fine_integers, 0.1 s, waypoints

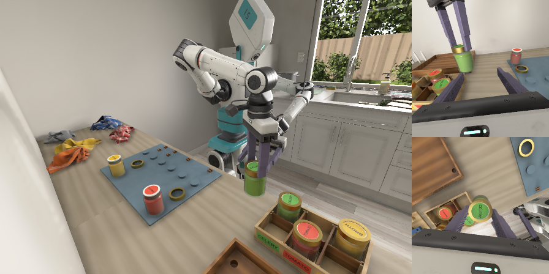R 454 -474 1086, -1 1 -100, -83 56 1, 68. L 384 -379 1021, 9 -96 -27, -100 -10 2, 100. Base. Camera 714 -909 1419, -68 61 -42, 69 72 -7
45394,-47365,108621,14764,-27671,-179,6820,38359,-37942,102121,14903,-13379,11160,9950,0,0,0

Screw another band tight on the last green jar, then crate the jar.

50720,-48399,108983,13343,-28484,-17,6142,38330,-37919,102149,14890,-13381,11156,9950,-44,4,0
